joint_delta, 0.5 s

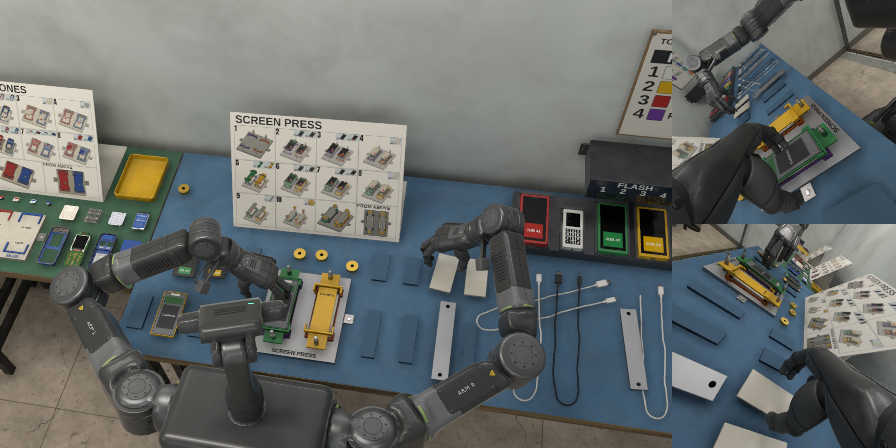R joints 89 52 -70 68 115 -85 -67, 559 -310 50, 0 3 -100, 12 99 2, 56, tips 15 11 125, 23 82 125, 6 83 125, -10 40 66, -21 39 59. L joints 87 48 -68 118 104 -70 -23, 394 83 72, 1 -2 -100, 1 100 -2, 64, tips 14 -7 125, 24 -86 125, 6 -86 125, -10 -42 59, -22 -41 53. Torso joints 200. Base. Camera -438 -334 1635, 55 15 -82, 19 -98 -6

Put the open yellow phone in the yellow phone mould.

R500499500499500500500501t500500500i500500500m500500501r500500500l501500500 L433727574530626453310501t500500500i500500500m500500500r500501506l501502506 B500500500
